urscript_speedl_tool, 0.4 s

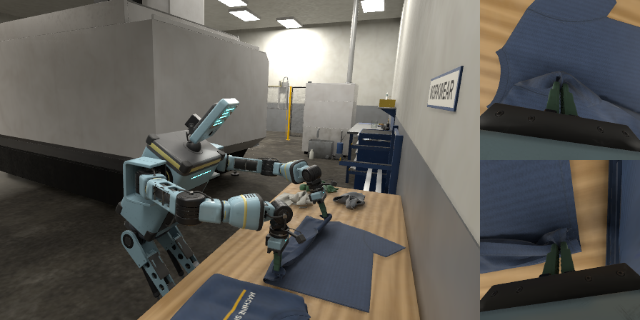R 148 598 1003, 0 100 0, -41 0 -91, 5. L 423 551 1395, 34 93 -15, -42 0 -91, 4. Base. Camera 1449, 0 20 98, 100 -2 0

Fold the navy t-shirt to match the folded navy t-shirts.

speedl(in_tool([0.023, 0.001, 0.038, 0.00, 0.00, 0.00]), a=5) # right
rq_move(239) # right
speedl(in_tool([0.014, 0.000, 0.124, 0.00, 0.11, -0.01]), a=5) # left
rq_move(240) # left
set_base([0.000, 0.000, 0.000])
